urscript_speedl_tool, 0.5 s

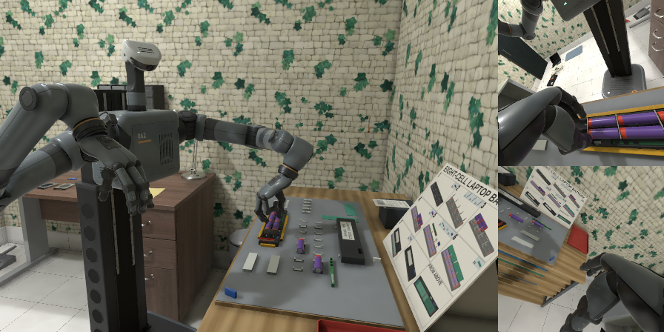R -254 224 661, 0 100 -1, 89 0 -45, 96, tips 17 -13 122, 29 106 123, 6 107 125, -18 107 121. L 79 386 1002, 14 99 4, 95 -15 27, 29, tips 17 -24 124, 26 -69 124, 6 -70 125, -13 -40 67. Base. Camera 461, 0 22 98, 100 -2 0

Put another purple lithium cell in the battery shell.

speedl(in_tool([0.000, 0.000, 0.000, 0.00, 0.00, 0.00]), a=5) # right
rq_move(0) # right
set_thumb([0.000, 0.000, 0.000]) # right
set_index([0.000, 0.000, 0.000]) # right
set_middle([0.000, 0.000, 0.000]) # right
set_ring([0.000, 0.000, 0.000]) # right
speedl(in_tool([-0.066, 0.022, -0.009, 0.06, 0.17, -1.37]), a=5) # left
rq_move(176) # left
set_thumb([0.000, 0.000, 0.000]) # left
set_index([0.000, 0.000, 0.000]) # left
set_middle([0.000, 0.000, 0.000]) # left
set_ring([0.000, 0.000, 0.000]) # left
set_base([0.000, 0.000, 0.000])
